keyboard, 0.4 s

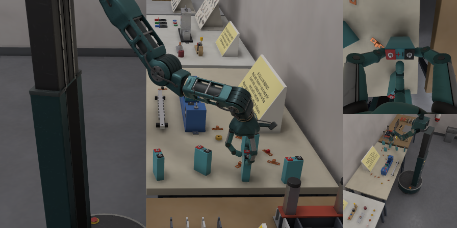R 257 769 1268, 0 100 0, -57 0 -82, 39, tips 0 -39 152, 34 20 152, -5 3 141. Base. Camera 856, 1 44 90, 100 -3 0

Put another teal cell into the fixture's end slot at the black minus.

> r8 x7 thumb 0 -10 5 index 12 6 7 middle -8 4 3
